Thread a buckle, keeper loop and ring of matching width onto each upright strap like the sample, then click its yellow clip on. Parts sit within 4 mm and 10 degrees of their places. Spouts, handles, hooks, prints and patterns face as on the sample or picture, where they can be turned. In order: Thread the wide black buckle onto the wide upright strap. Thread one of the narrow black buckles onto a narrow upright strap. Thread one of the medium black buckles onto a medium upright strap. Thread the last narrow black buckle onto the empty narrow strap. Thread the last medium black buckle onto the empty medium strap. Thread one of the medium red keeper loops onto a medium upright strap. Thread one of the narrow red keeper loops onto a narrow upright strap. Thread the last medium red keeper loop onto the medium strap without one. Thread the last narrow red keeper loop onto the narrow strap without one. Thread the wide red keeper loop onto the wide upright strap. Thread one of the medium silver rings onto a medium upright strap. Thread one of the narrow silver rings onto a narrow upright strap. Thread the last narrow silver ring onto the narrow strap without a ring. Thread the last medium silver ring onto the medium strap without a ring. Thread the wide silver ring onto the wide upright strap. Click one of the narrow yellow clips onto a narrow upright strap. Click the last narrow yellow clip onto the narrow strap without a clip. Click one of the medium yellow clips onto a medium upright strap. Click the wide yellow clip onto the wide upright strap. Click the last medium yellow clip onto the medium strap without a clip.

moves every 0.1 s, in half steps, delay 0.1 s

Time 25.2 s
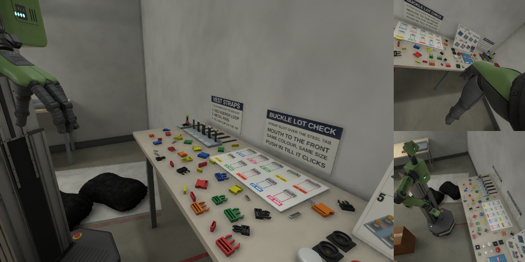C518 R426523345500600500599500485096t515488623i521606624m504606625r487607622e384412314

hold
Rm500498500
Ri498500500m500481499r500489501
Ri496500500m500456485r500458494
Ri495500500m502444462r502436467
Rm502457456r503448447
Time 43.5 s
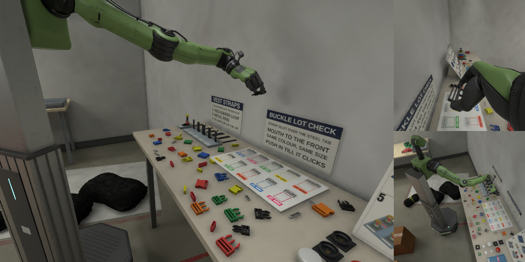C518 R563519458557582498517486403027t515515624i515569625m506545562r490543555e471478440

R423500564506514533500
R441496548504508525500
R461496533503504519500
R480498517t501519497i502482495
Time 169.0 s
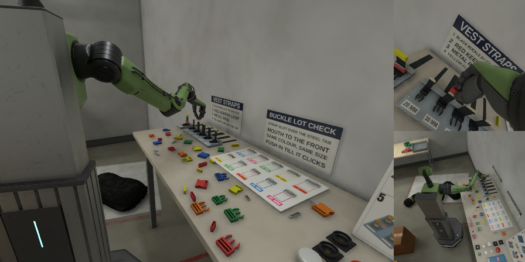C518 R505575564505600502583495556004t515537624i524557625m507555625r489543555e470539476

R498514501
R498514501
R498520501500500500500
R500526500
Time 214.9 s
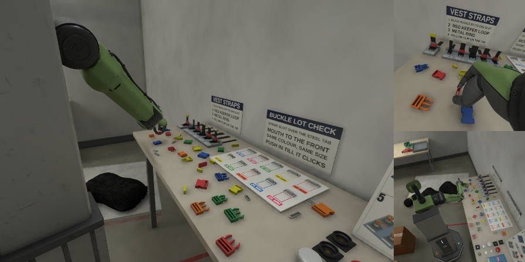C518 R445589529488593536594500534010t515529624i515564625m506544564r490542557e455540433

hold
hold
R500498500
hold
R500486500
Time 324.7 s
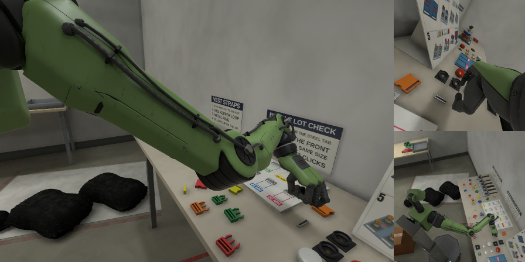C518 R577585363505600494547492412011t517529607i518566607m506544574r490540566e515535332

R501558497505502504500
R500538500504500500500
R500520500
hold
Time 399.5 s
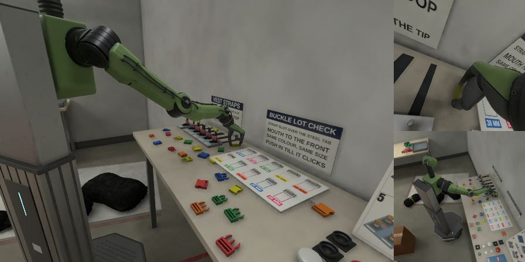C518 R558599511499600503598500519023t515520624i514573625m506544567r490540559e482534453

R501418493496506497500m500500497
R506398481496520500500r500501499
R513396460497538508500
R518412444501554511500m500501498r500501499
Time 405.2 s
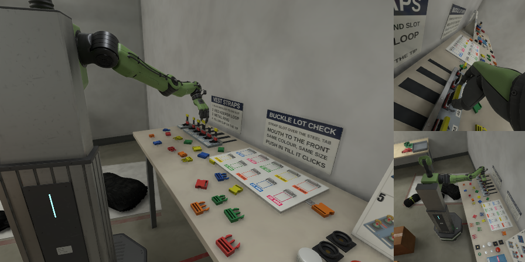C518 R513576549504600503546500411024t514520624i514573625m507545562r490543556e464519506

R500514500
R500516500
R500518500
R500518500503500501500
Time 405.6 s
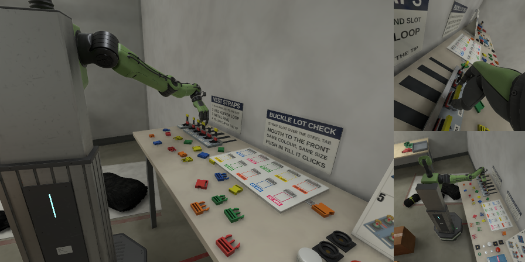C518 R513579549505600504547501412024t514520624i514572625m507545562r490543556e463519506

R499516498
R500514500500500500500
hold
hold
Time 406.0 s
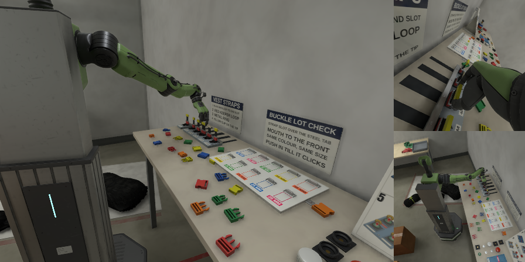C518 R513580549505600505546502411024t514520624i514572625m507545562r490543556e463519506

hold
R500500500498500501500
R500492500
R500494500
hold
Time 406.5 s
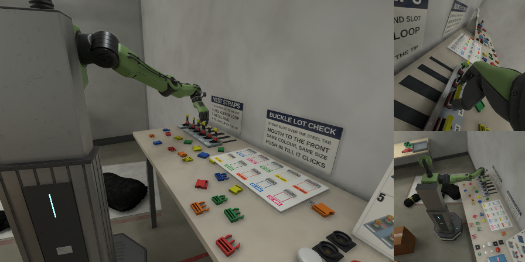C518 R513580549504600504546501411024t514519624i514572625m507545562r490543556e463519506

R499494498500500500500
hold
hold
hold
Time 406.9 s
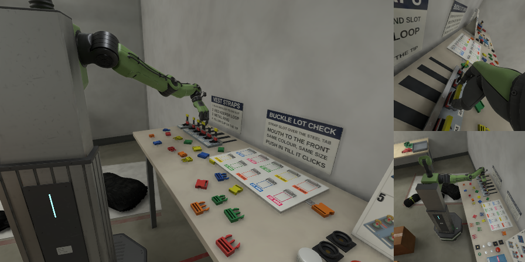C518 R513579549504600503546501411024t514519624i514572625m507545562r490543556e463519506

R500496500
R500494500
hold
hold
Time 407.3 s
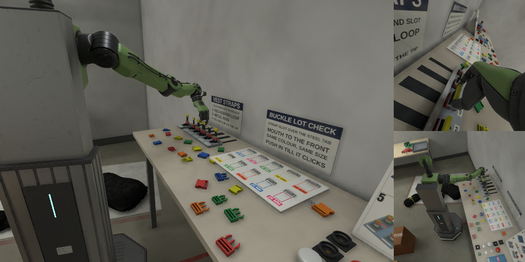C518 R513579549504600503546501411024t514519624i514572625m507545562r490543556e463519506

hold
R500502500
R499504498
R497504499
hold
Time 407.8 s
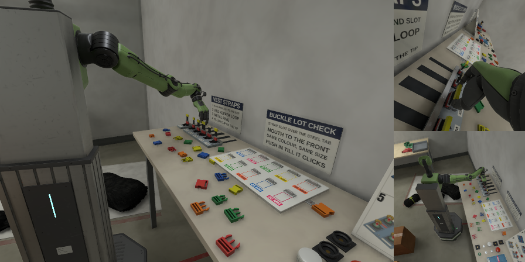C518 R513579549504600503546501411024t514519624i514572625m507545562r490543556e463519506

R500500500
hold
Rt502517497i503484497
R500502500t501506499i501494499
Rt500499500i500501500
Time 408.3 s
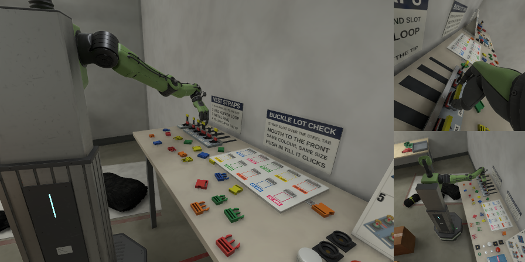C518 R513579549504600504546501411024t514519624i515573625m507545562r490543556e463519506

Rt500498500i499502500
R500496500t500497500i500503500
R498484501t500496500i500504500
R498472501498498501500t500494500i500506500m500499505r500498504
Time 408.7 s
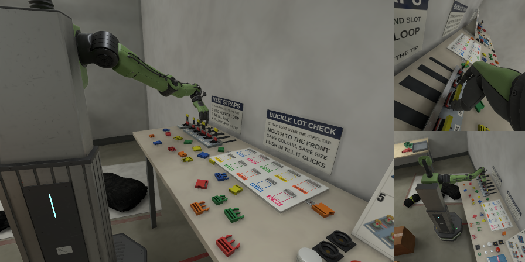C518 R513579549504600503546501411029t514516624i515576625m507545562r490543556e463519506

R497468504498496501500t501496500m500499506r500499505
R498470505500494500500m500500506r500499505
R499482503t501500500m500500506r500499505
Rm500500506r500499505
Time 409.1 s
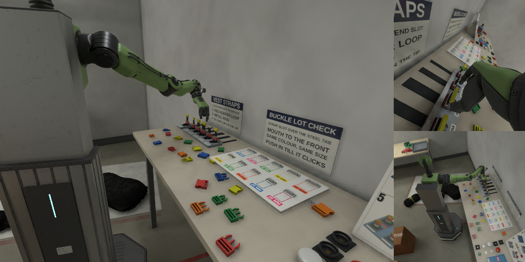C518 R513572550504600503549500413035t515512624i515581625m507544568r490542561e464519505

Rr500499504
hold
hold
Rt500498501i501504501m499500505
Rt500490501i504510502m499501521
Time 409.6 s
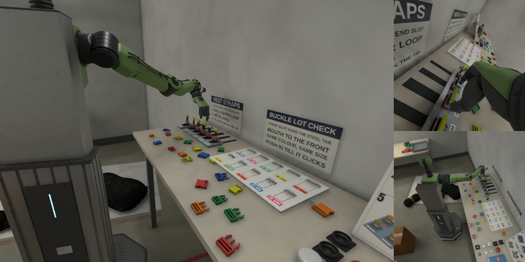C518 R513572550504600503549500413035t515512624i514581625m506544574r490541566e464519505

Rt500482500i505518500m498522542
Rt500479498i506517499m500555545
Ri506515498m501554530
Rt500492498m502541510
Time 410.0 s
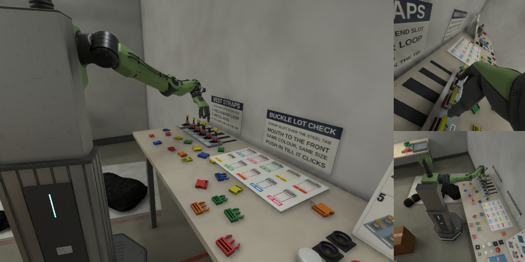C518 R513572550504600503549500413070t515495625i519598626m504563616r490541566e464519505

Rm501519500
hold
R498498501t500503501i500495501m500496499
R497488508501492502500t500512502i500488501m500489500
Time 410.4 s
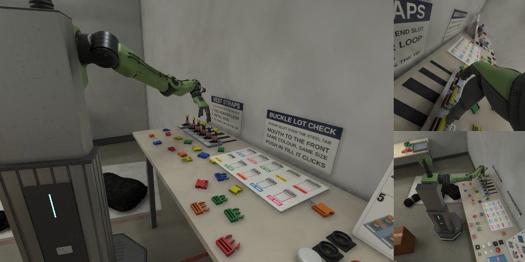C518 R512572550504600503549500413096t515488623i524605625m506605626r490541566e464519505

R493478517500484504500t500511501m500488500
R490478530503472510500t500512500m500488500
R488482542504462516500t500509500i500493499m500488500
R481490555505450513500t500511500i500491500m500488500
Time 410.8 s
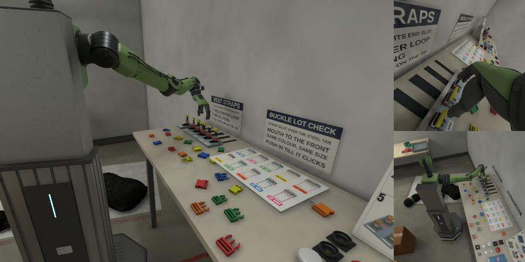C518 R511569554499600504559503419078t515500625i523592626m506593625r490541566e464518505

R475496562507440510500t500513500i500490500m500488500
R471500562505438506500t500511500i500490500m500488500
R469500563505438504500t500510500i500489500m500488500
R468500561504436503500t500509500i500488500m500489500
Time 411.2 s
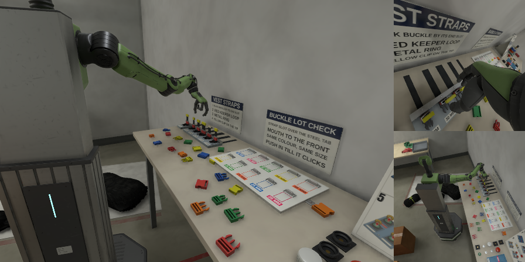C518 R506568566489599504587511451051t515514625i523581626m506577625r490541566e462519507

R467498559504436498500t500510500i500488500m500495500
R462500558504438495500t500509500i500493500m500496500
R461500556504438494500t500504500i500496500
R461498556503438492500t500501499i500498499
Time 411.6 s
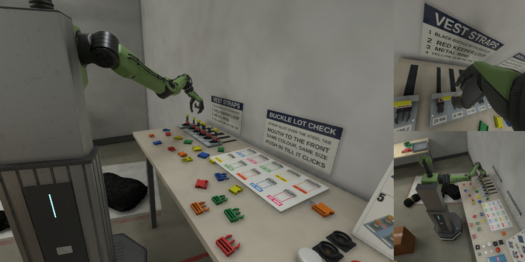C518 R498568579488599501599512498028t515524625i523568626m506568625r490541566e459523507

R458500555502440490500t500501500
R461500547503446487500
R465500538503454487500i500501500
R474500529502466490500t500501500
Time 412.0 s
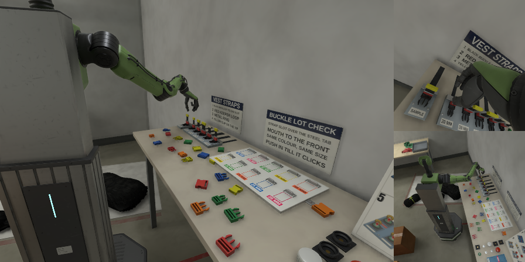C518 R490568590496600498591504542024t515526624i523565625m506566625r490541566e455526507

R481500521502478495500
R490500512501490497500
hold
R500500500500500500500
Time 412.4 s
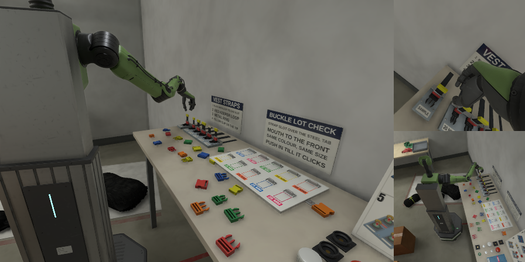C518 R486568594502600499581499558024t515527625i523566625m506566625r490541566e454528507

hold
B499500499
B491500494
B476500485
B461501476
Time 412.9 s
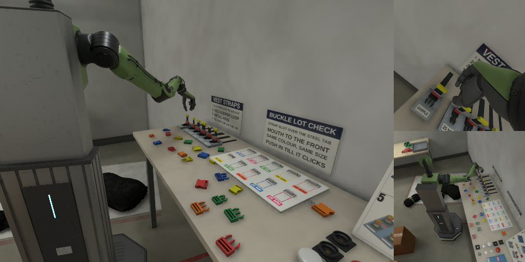C518 R487568593502600499582499558024t515527625i523566625m506566625r490541566e454528505

B452501469
B449501468
R498498501 B454501472
B466501478
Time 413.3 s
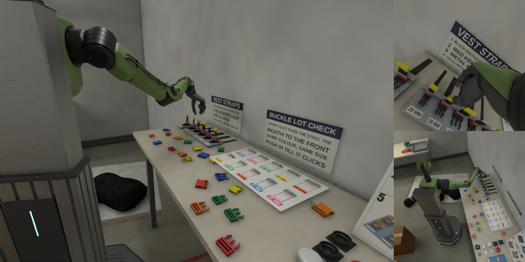C518 R505567563501600499586499551024t515527625i523566625m506566625r490541566e465528479

B483500489
R496504506
hold
hold
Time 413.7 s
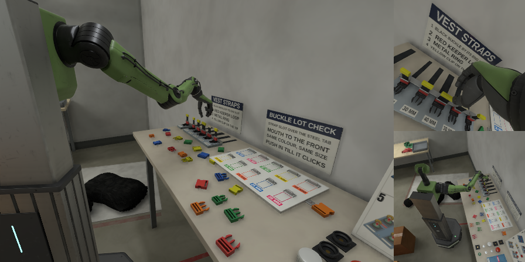C518 R513567548501600500588499547024t515527625i523566625m506566625r490541566e470527466

hold
R502496495
hold
hold
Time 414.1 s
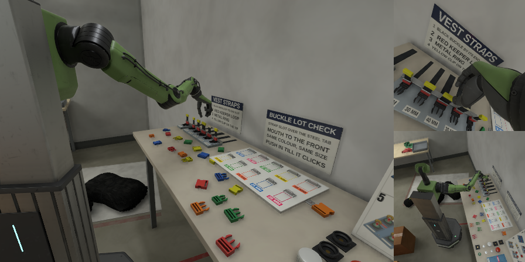C518 R513567549501600499588499547024t515527625i523566625m506566625r490541566e470528467

hold
hold
R499502498
R500516500
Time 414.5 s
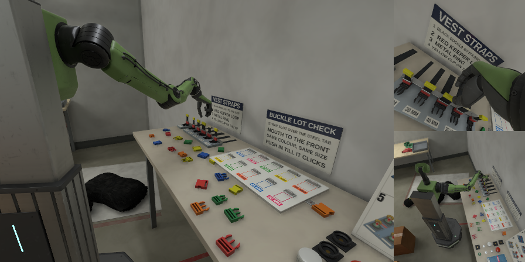C518 R513568549501600499588499547024t515527625i523566625m506566625r490541566e470528467

R500530500501500502500
R500538500
R500540500501500502500
R500536500501500502500
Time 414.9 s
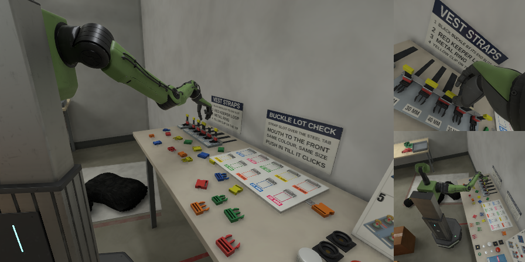C518 R513573549501600499588500547024t515527625i523566625m506566625r490541566e469529466

R498528501
R498516501
R500506500500500500500
hold
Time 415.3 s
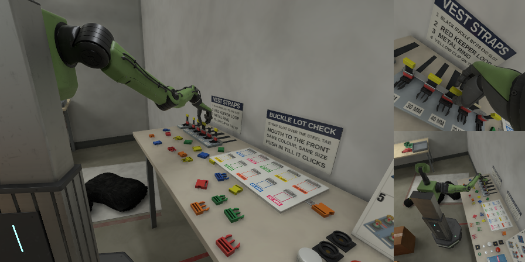C518 R513579549499600500588501548024t515527625i523566625m506566625r490541566e468529467

hold
Rt500505500i500497500m500496500
Ri500496500m500495500
Rt500505500m500495500
Rt500505500i500496500m500495500
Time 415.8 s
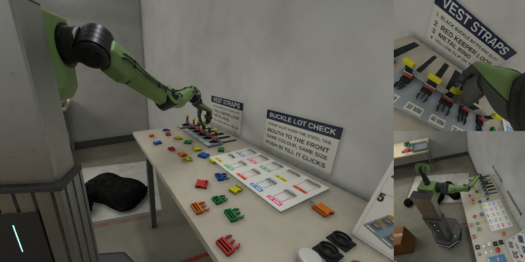C518 R513580549499600500588501548018t515530625i523564625m506563625r490541566e468529467

Rt500505500i500496500m500495500
Rt500505500i500496500m500495500
Rt500505500i500496500m500495500
Rt500500499i500496500m500494499
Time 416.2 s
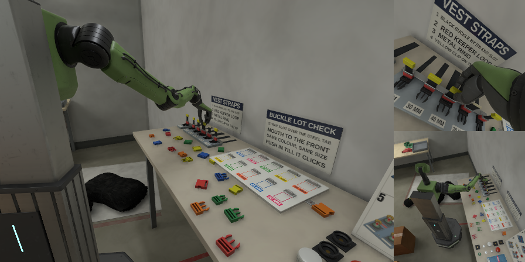C518 R513580549499600500588501548008t515535625i523560625m506558626r490541566e468529467

Rt500500499i500496500m500499499
Ri500495500
Rm500501499
Rt501509498i499498499m500494498r500500499
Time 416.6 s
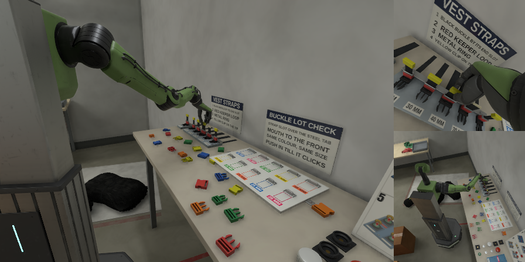C518 R513580549499600500588501548007t515534625i524556626m506556625r490541566e468529467

Rt502517495i498494497m499491497r500500497
Rt502523491i498491495m499488495
Rr500500497
Rt502521492i498490496r500500497
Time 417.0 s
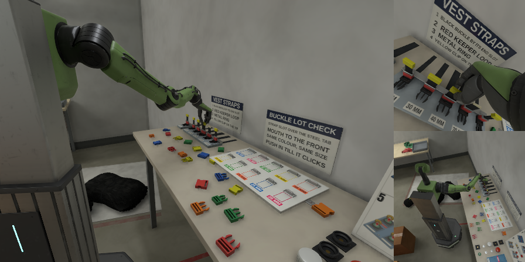C518 R513580549499600500588501548004t515536624i523555625m506555625r490541563e468529467

hold
Rr500500497
hold
Rt502524490i498488495m499487493r500501497
R498506501502498499500t503527488i498486494m499485492
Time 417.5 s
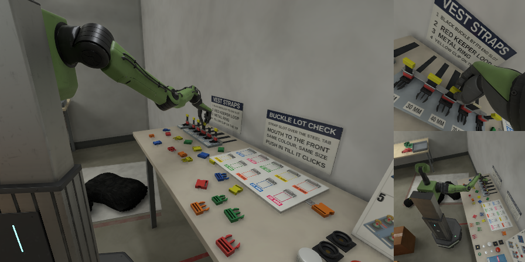C518 R513580549499600500588501548003t515537624i523556625m506555625r490541559e468529467

R496514502504496498500t503528487r500501498
R496518500504496498500r500501498
R496522500502496499500
R496524502500496500500
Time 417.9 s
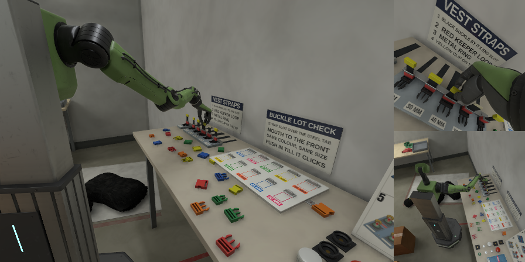C518 R513580550501600503587498549003t515537624i524555625m503554625r490542557e468530466

hold
hold
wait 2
R497516499498500501500t504527489i497488495m503488494r500501500
R497508499t504525489i497489495
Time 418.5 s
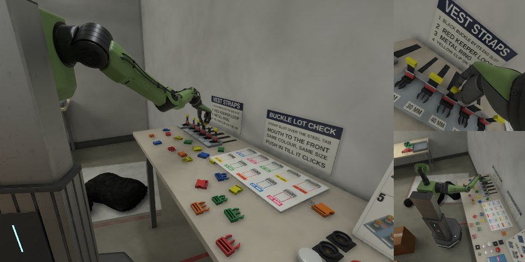C518 R513580550502600503586497551002t514537624i524555625m503554624r490542556e468531465

R496502502t503524490
R496496502t502523491i498490496
R495494503500500500500m497488494
Rt502522491
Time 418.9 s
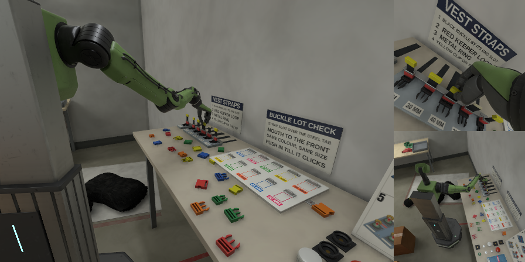C518 R513580549502600502586498550003t515537624i523555625m508554625r490543556e468531465

hold
Rt503521492i498490496
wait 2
R496498502t501511496i499495498m500494497
Rt500500499i501500500m500499500
Rt500499500i500502500m500502500
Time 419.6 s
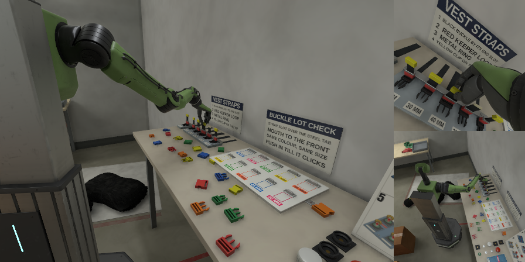C518 R513580550502600502586497550004t515536624i523556625m506555625r490543556e468531465

Rt500497500i500503500m500503500
Rt500497500i500503500m500504500
Rt500494500i500506500m500508500r500499502
Rt500496500r500498506
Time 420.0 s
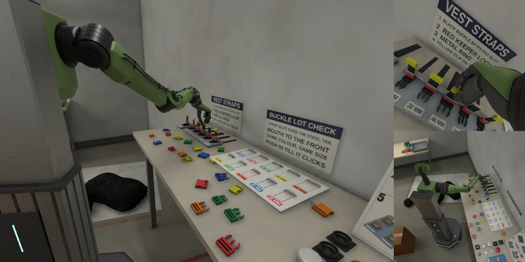C518 R512580550502600502586497550011t515533624i524560625m506559626r490543556e468531465

Rr500497507
Rm500501500r500499504
Rt500495501i499506501m500496497
Rt500483503i498520503m499485485r500501501
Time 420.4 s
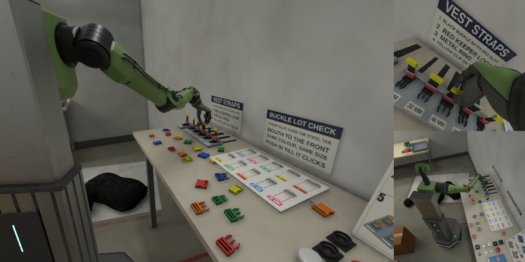C518 R512580550502600502586497550019t515530624i524564625m506565626r490541562e468531465

Rt500470502i495532501m499479467r500500502
Rt501467499i495534498m500486460r500499503
Rt501473496i495523495m500488464r500499503
Ri496511496m501497481
